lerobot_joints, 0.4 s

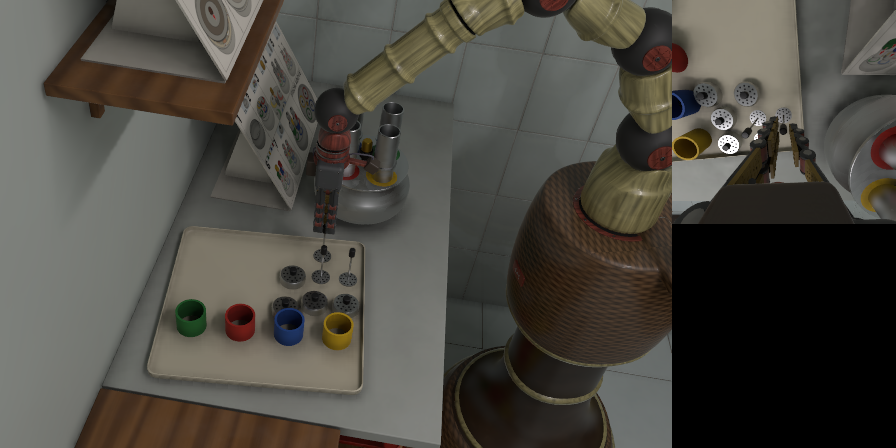R joints 6 24 31 82 0 44 8, 644 -61 111, -1 0 -100, -25 -97 0, 17. Torso joints 251. Camera 883 1023 1168, -17 -70 -69, -98 15 9
{"j1.pos": 5.9, "j2.pos": 23.9, "j3.pos": 30.5, "j4.pos": 81.8, "j5.pos": 0.4, "j6.pos": 43.8, "j7.pos": 8.1, "grip.pos": 13, "t1.pos": 250.8}

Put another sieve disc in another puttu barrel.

{"j1.pos": 5.9, "j2.pos": 24.2, "j3.pos": 30.6, "j4.pos": 81.7, "j5.pos": 0.4, "j6.pos": 43.7, "j7.pos": 8.2, "grip.pos": 0, "t1.pos": 250.8}
